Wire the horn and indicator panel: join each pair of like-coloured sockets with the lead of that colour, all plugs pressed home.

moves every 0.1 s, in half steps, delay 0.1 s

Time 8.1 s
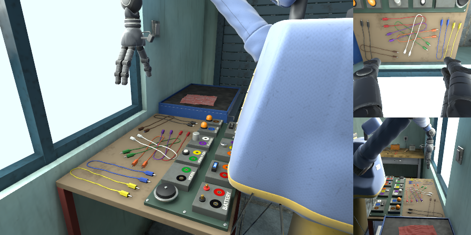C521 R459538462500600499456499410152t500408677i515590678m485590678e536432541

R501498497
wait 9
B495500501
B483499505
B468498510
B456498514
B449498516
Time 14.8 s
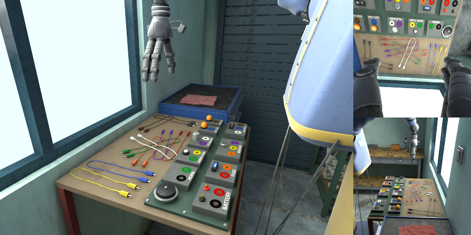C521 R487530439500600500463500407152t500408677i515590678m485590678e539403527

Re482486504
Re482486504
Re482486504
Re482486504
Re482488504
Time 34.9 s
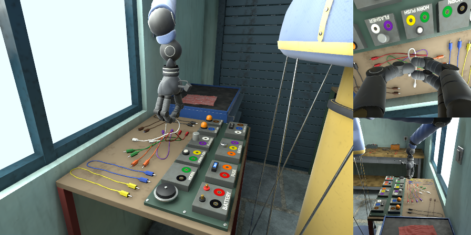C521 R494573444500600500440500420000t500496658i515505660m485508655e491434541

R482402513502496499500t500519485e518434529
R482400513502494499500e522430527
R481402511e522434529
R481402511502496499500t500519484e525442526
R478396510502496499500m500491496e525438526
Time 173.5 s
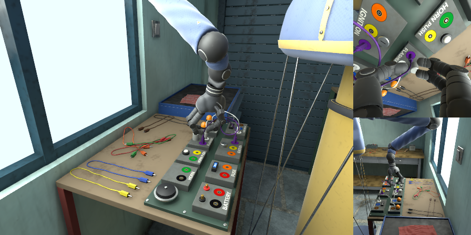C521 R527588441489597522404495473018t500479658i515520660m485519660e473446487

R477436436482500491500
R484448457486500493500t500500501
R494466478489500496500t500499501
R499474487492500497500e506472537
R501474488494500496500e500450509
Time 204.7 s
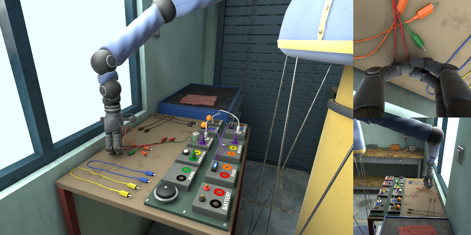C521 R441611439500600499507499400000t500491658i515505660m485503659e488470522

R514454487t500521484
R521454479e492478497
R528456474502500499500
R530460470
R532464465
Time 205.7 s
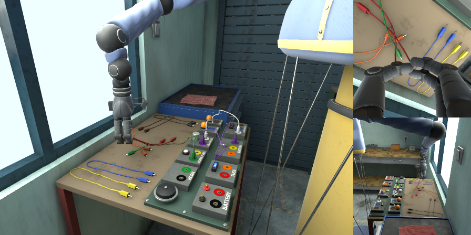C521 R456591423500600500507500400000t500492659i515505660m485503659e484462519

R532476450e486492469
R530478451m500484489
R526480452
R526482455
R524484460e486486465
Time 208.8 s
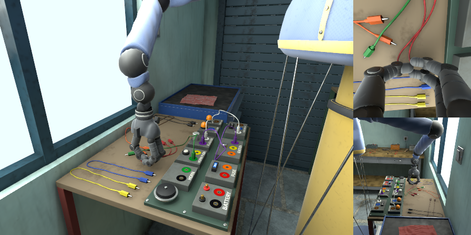C521 R475611418501600500586499450000t500492659i515505660m485503659e480462508

R505504506
R504500500500500500500
hold
R502498499
hold
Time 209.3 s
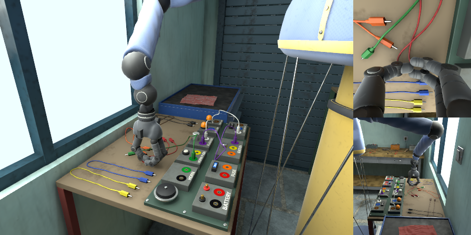C521 R475612420500600500588500453000t500492659i515505660m485503659e481462508

hold
hold
R502494499t500518486i500484489m500487490
Rt500504493i500499495m500501496
R501494497t500486500i500517499m500520500
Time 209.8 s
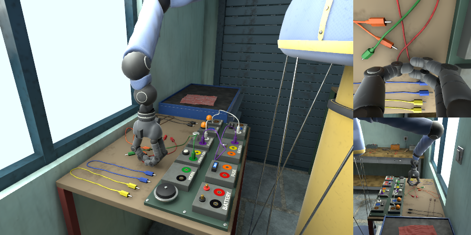C521 R475612420500600500588500453000t500491659i515505660m485503659e481462509

R501494497t500477501i500525500m500525501
R502494499t500473504i500527502m500527503
R504494498t500486502i500516501m500517501
R504494498t500496501i500505501m500507501
R502494499i500499500m500501500
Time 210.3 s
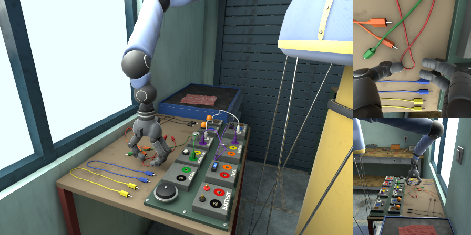C521 R475611420500600500588500453043t500467660i515532660m485531660e481462509

R502492499t500501499i500498500m500499500
R502490499
R502488499
R504484498
R503478497
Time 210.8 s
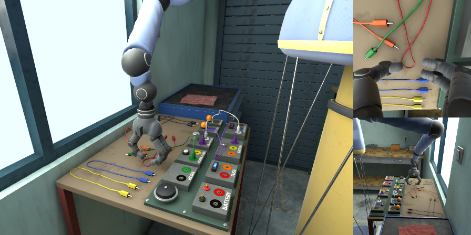C521 R475609420500600500588500453041t500468659i515531660m485531660e480460510

R501470497
R502458499e497472508
R504448498e496466506
R503440497e497466508
R501442497e498466510
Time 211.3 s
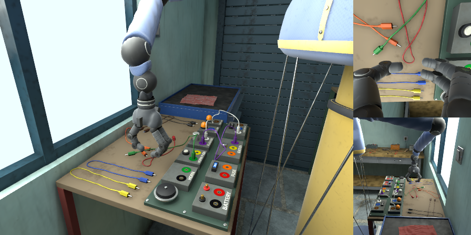C521 R475598420500600500588500453041t500468659i515531660m485531660e480452512

R501462497
hold
R502498499
hold
R502496499t500504500i500496500m500496500
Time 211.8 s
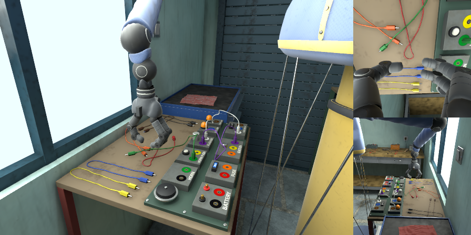C521 R475592420500600500588500453041t500468659i515531660m485531660e479449512

R502484499t500511500i500489500m500488500
R500470500501496502500t500505498i500496499m500496499
R494462507498476510500t500500499i500498500m500498500
R490464511493454519500t500501500i500496500m500496500
R487476515493440523500t500501501m500496501e516470548
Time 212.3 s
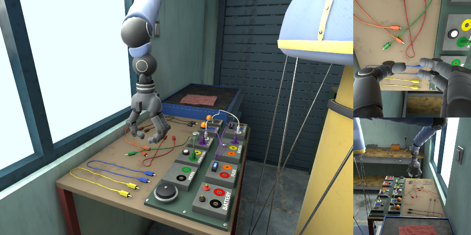C521 R474587421497600499592502460028t500474658i515525660m485525659e480445515

R487490515498436525500t500504500m500496500e513480538
R487498510504436527500t500502500i500499500m500499500e509488529
R489502510506438528500t500508496i500494497m500493497e510492522
R489506510511440528500t500502500i500499500m500499500e513514529
R489508510515440528500t500503499i500496499m500496499e517532536
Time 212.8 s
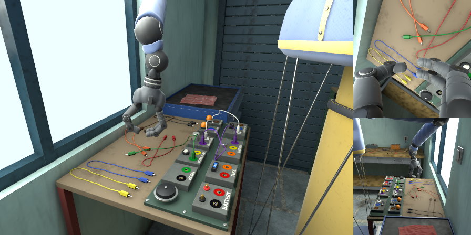C521 R469584424476597491595525519019t500478658i515519659m485519660e483439523

R490510511520440528500t500499502i500502501m500502501e520544535
R487508510524442528500i500502501m500502501e515538524
R489514510529444529500t500499501e511540515
R488516508532444527500e509538509
R491518509536446525500e508540503
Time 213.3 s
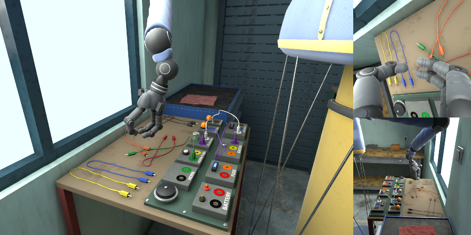C521 R464588428455589492555535576017t500479658i515519660m485519660e486451528

R491518509540448525500e501536488
R491522509542452525500e498536481
R489524510545454521500e494532472
R488530512549456519500e492536464
R488538512550460517500e487536453
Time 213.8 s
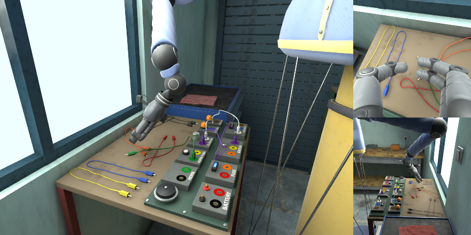C521 R460594431439579500506505600018t500479658i515519660m485519660e485460522

R486550517542468514500e491530451
R483556517531478510500e494528468
R492542512518490505500e497522484
R500518504e497506493
R500504500500500500500e500498504
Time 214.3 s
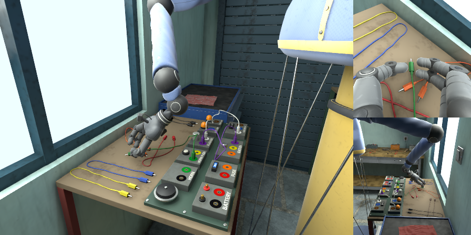C521 R456607436431572508485475596018t500479658i515519660m485519660e484468514

Re503500507
hold
hold
hold
R499504498498498501500e501494502
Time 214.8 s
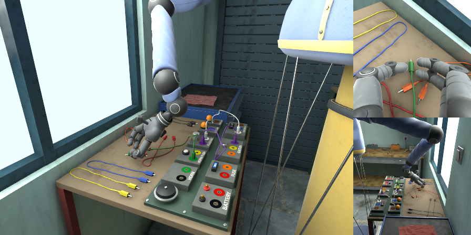C521 R456607436431572508485475596018t500479658i515519660m485519660e485469515

R497510499e499494503
R498512501e500498500
R498512501e500500500
R498514501e502504504
R500510500e503504505
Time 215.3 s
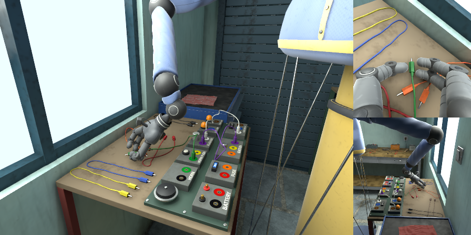C521 R455611436431572507485476596018t500479658i515519660m485519660e486470517

Re503502505
hold
hold
R502504499
Rt500499501m500500501
R503502501
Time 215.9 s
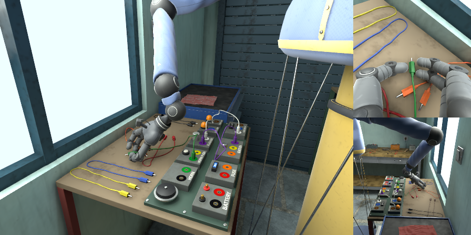C521 R455612436431572507485476596017t500480658i515519660m485520659e486471518

Rt500504501i500496500m500497501
R502500499t500505500m500496501
Rt500505500i500495500
Rt500504500i500495501m500495501
Rt500503500i500495500
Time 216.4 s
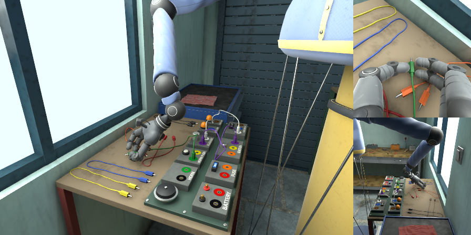C521 R455612437431572507485476596010t500484659i515515660m485518660e487471519

R503502497t500503500i500495500m500495500
Rt500498500i500495500m500499500
Rt500502498i500498499m500497499
Rt500511493i500492495m500490496
Rt500519488i500487491m500483492
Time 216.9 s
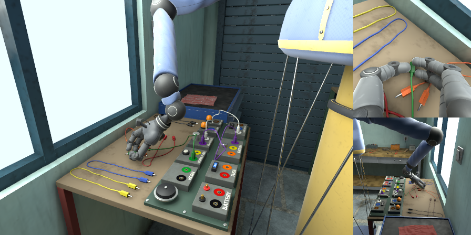C521 R454612437431572507485476596004t500486658i515508660m485517659e487471518

Rt500518487i500486491m500481490
Rt500518487i500490494m500479489
Rm500478489
Rt500518488
Ri500492495m500477489
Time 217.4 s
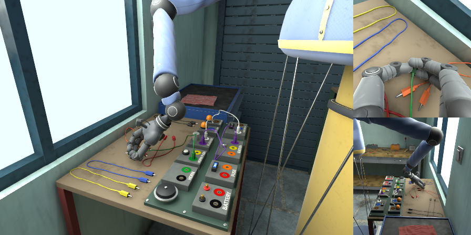C521 R455612437431572507485476596000t500490657i515501655m485518660e487471518

R504500498
R504486498
R507468497t500519487i500491494m500476488
R516438488500496496500t500518488i500491495
R527418478501492488500t500515490i500494496m500479489
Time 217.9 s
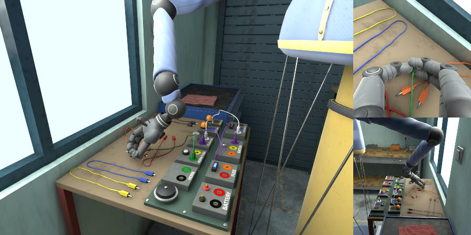C521 R456607436431572507484476596000t500490658i515500656m485518661e488470523

R540416468505484473500t500513491i500496497m500481490
R552424460508474461500t500515490i500494496m500480489
R556440454514468454500t500517488i500493495m500478488
R557454452518466452500t500519486i500491493m500477486
R559464451520466453500i500490493m500476486
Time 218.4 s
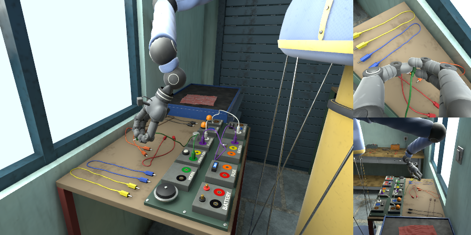C521 R467590428452588500460479589000t500490659i515500657m485517661e487463525

R560472453522464452500t500520486m500475486
R561480452526462452500
R563486451529462453500
R561492450533464456500
R559496451535466457500
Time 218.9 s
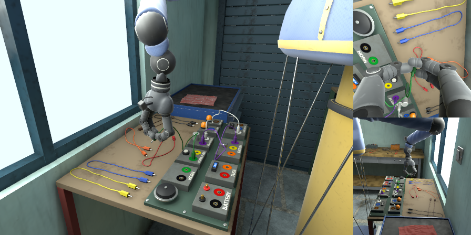C521 R486584414495599513422488561000t500490659i515500657m485518662e476454496

R552500456533470463500e479500345
R545504464532474470500t500520485i500489492m500474484e486484346
R542506467529478473500e493472342
R538508472528482474500e503474349
R536512472527482477500e513484353
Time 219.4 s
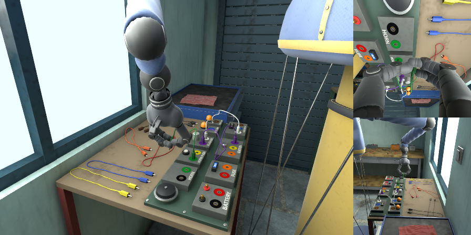C521 R500585405517589542407501537000t500490659i515500657m485518662e473450454

R534514473526484479500e523490350
R535524471524486480500t500519487i500491493m500475485e534506350
R539542469522486481500e546530356
R533540476516490488500e542530390
R516522488t500516489i500493495m500478487e523508445
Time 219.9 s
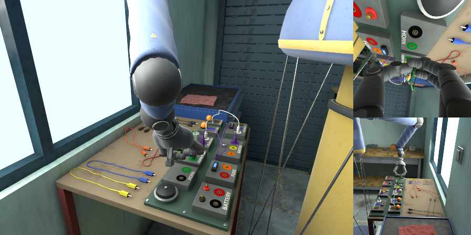C521 R510593398526572564404512525000t500490659i515500657m485518662e482453417

R504508498500500500500t500513492i500495497m500479489e508494479
R501502502t500510494i500498498m500482491e504490485
Rt500509494m500483491e503490488
R502498499
hold
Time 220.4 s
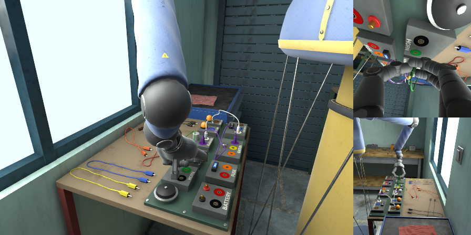C521 R510595397526571565404513524000t500489660i515501658m485517662e484451412

hold
hold
R502500499
R504504498501498497500
R503506497502494495500
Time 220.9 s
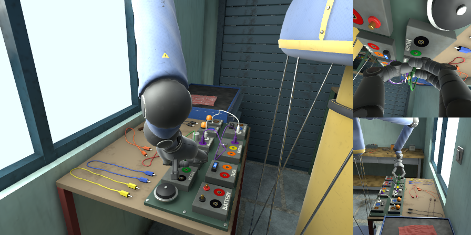C521 R510596397526571565404513524000t500489660i515501658m485517662e483451413

R503508497500494496500
R502510499
R500508500500500500500
R500504500
R502502499
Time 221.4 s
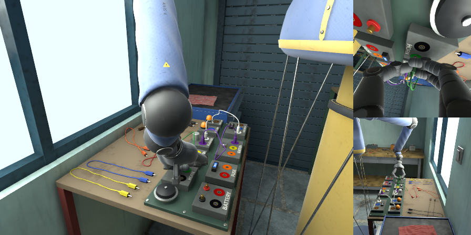C521 R511599397526570566404516522000t500489660i515501658m485517662e485454410

R504502498
R504502498
R503502501
R503502501
R502502499
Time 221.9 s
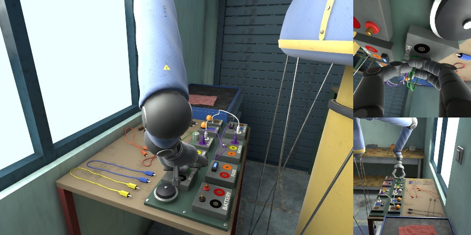C521 R511600397526570566404516522000t500489660i515501658m485517662e485454410

R502502499
R502504499
R502504499
Rt500511493m500483490
R502498499t500514491i500495496m500481488
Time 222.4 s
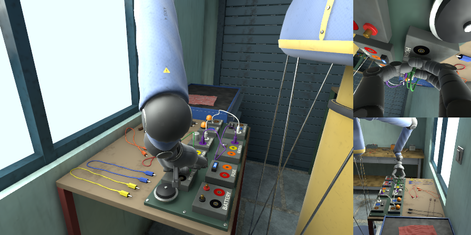C521 R511601397526570566404516522000t500489660i515501657m485517662e486455410

Ri500494496m500480488
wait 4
Rt500513491i500496497m500484493
R502502499t500511492i500498498m500486494
R502504499498500501500
R502504499496500502500t500514491i500496497m500484492
R502504499496500502500t500516489i500494496m500482491
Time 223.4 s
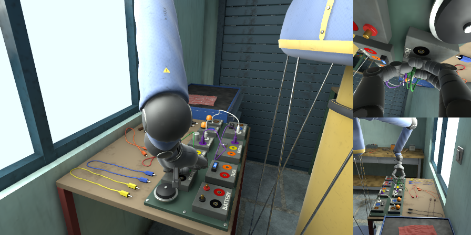C521 R511601397526571565404515521000t500489659i515501657m485517662e485455410

R502504499496500502500t500518487i500492494m500480489
R502506499495500503500t500520485i500491493m500478488
R502508499494500501500t500522483i500489492m500476486
R502508499494500501500
R502506499495500503500
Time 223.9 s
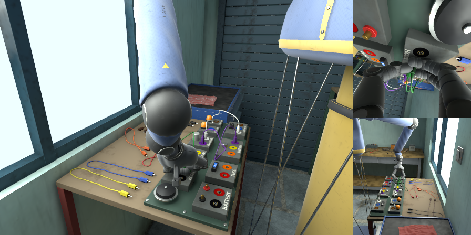C521 R511602396525574562403515521000t500490659i515500657m485517662e484455413

R502508499495500503500
hold
hold
R501502497t500520485i500490493m500478488
R501500497t500509494i500496497m500489495
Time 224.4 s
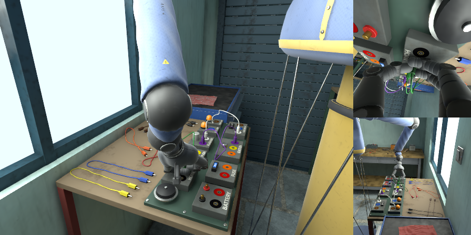C521 R511602397524576560403514521000t500490659i515500657m485517662e483454416

R501498497t500499500i500501500m500500501
R501496497t500498500i500502500m500502500
R502494499495500503500t500497500i500503500m500504500
R503490503486500509500t500496500i500504500m500505500
R503486505473500517500t500491499i500516501m500508499
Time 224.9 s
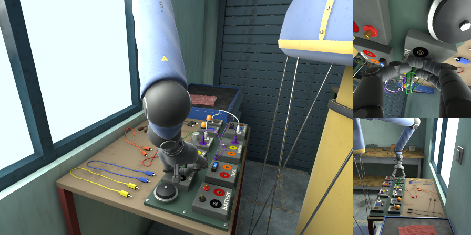C521 R510602396523578558403513520001t500487659i515502657m485519662e482453417

R502482510462500522500i500515502m500504498
R503480512452500525500i500512502m500499498
R503480512450502525500i500506502m500495499
R502478508454502524500
R503482505461500520500
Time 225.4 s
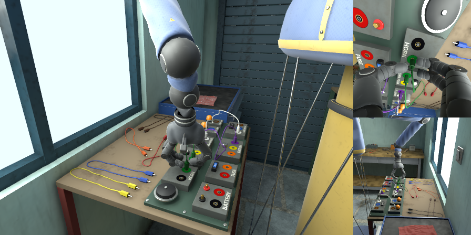C521 R510597398501598519402498518018t500479658i515518660m485520660e472439452

R503490501477500513500i500501500
hold
hold
R502498499
hold
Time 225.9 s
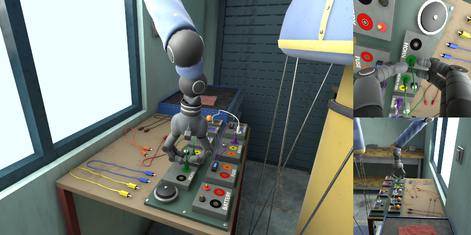C521 R509596398496599509402494518018t500479658i515519660m485520660e471438460

hold
hold
hold
R496496500e499508518
R488496503e499516536
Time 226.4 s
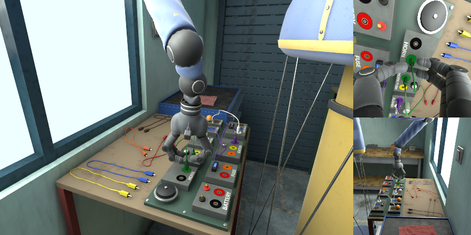C521 R509596399496599509402494518018t500479658i515519660m485520660e471438461

R491500504e500522538
R496504502e501524526
R502508499
R504508498
R503508497
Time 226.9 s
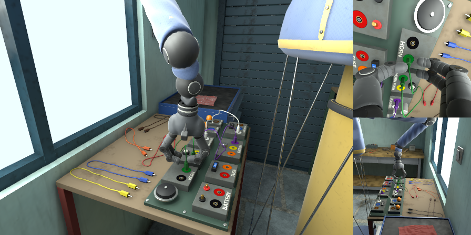C521 R507598399496599509402494518018t500479658i515519660m485520660e471443466

R504508498t500501501
R502508499t500500502
R502510499
R502510499t500498503
R500510500t500497504
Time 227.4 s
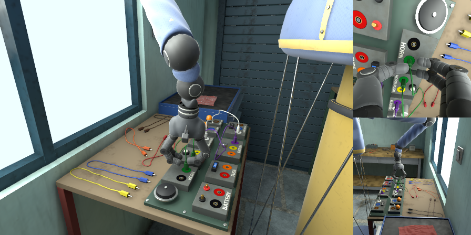C521 R508599399496600509402494518016t500481656i515519660m485520660e472445466

hold
Rt500496505
hold
Rt500495506
R501508502
R503510501t500494507
R503514503501502502500
R503516503t500493507
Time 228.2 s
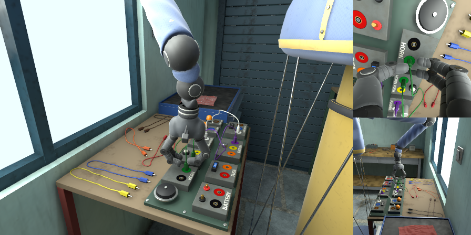C521 R508599399496600509402495519015t500482656i515519660m485520660e472445466

R501518502t500492508
R501516502t500491509
R501516502501500502500t500490509
Rt500490510
Rt500489510
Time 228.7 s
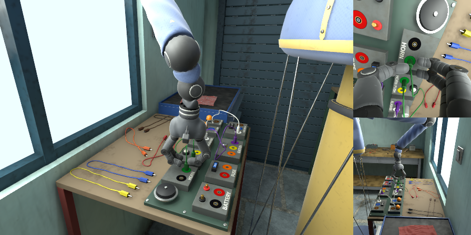C521 R508599399496600508402494519015t500482656i515519660m485520660e472445466

R501514502t500488511
R503506501t500487511
R504498500t500487511
R509500500t500487510
R509504500
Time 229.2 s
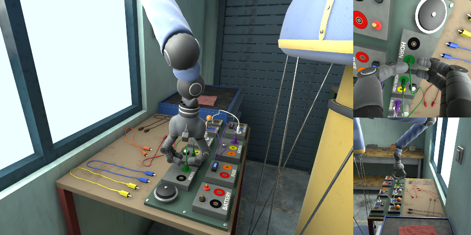C521 R509599399496600509402494519025t500472665i515519660m485520660e472445466

Rt500503497
Rt500509493
R504496498t500509493
R505488496t500505496
R508476494
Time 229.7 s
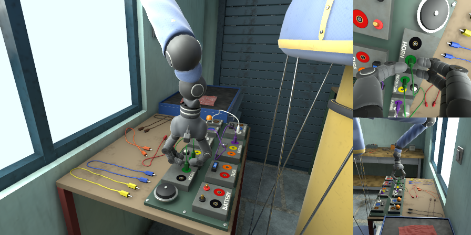C521 R509598399495600509402494519019t500478660i515519660m485520660e471444465

R509466496
R506460493499500498500
R495454469497500499500
R482450447497500499500
R476442434497500497500
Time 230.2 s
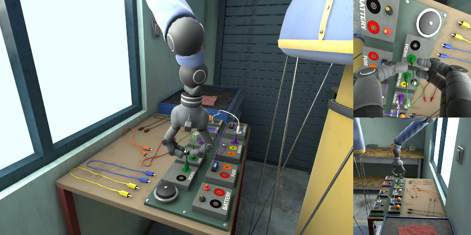C521 R508587393496600507402495519018t500479659i515519660m485519660e471436464

R478434433494500496500
R481422445494500496500
R488420468495502498500e500442515
R491452513500516500500e501462526
R492490554508534503500
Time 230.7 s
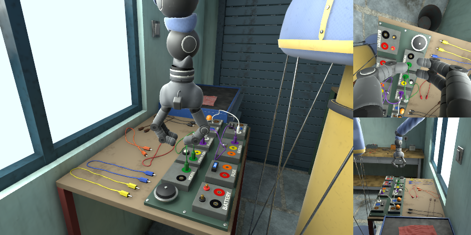C521 R503569383498600503403497524018t500479659i515519660m485519660e471423464

R492512574512550508500
R492520574516558510500
R492522574517562512500
R492522572516562515500
R493522571517562517500
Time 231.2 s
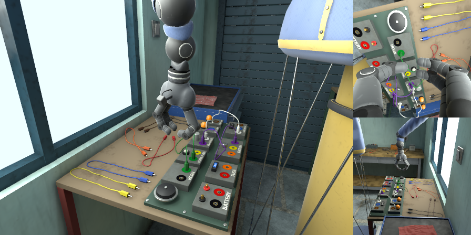C521 R500574405495598518430484570018t500479659i515519660m485519660e471427471

R495522571516560519500
R494522569515560524500e498520496
R494522569515560524500
R496524568514558526500e500510480
R499526569513558529500e498496468
